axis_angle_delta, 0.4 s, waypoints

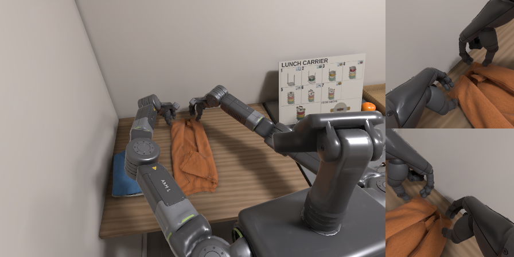R 750 50 43, 6 20 -98, 98 15 9, 30, tips 15 24 124, 24 69 125, 7 69 125, -10 40 66, -22 39 60. L 758 171 44, 1 -14 -99, -89 46 -7, 29, tips 15 -25 124, 24 -69 125, 6 -69 126, -10 -40 66, -22 -39 60. Base. Camera -56 278 764, 70 -18 -69, -29 -96 -4

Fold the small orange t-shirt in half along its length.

right position: -0.1 -0.6 -2.0; rotation: -0.31 0.90 0.31 0.2; gripper: 3.0; thumb: 0.0 0.0 0.0; index: 0.0 0.0 0.0; middle: 0.0 0.0 0.0; ring: 0.0 0.0 0.0; little: 0.0 0.0 0.0
left position: -0.2 -1.0 -2.1; rotation: -0.83 0.27 0.48 1.0; gripper: 2.9; thumb: 0.0 0.0 0.0; index: 0.0 0.0 0.0; middle: 0.0 0.0 0.0; ring: 0.0 0.0 0.0; little: 0.0 0.0 0.1
base: 0.0 0.0 0.0
